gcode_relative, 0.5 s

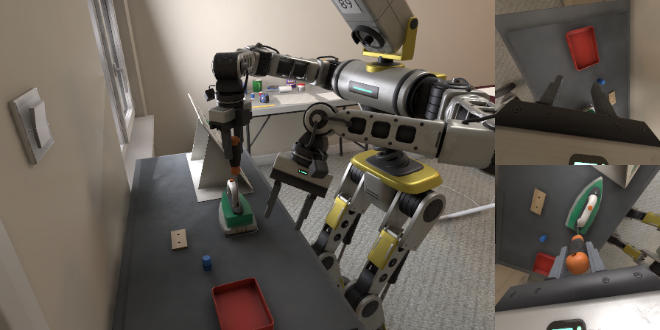R 517 3 250, 0 0 -100, -86 -50 0, 33. L 507 240 191, 41 2 -91, 74 -59 32, 54. Base. Camera 783 717 574, -35 -83 -43, -91 41 -4

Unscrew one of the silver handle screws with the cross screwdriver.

T1 G91 G1 X1.4 Y-0.5 Z-1.1 A0.0 B0.4 C-0.3 S0.3
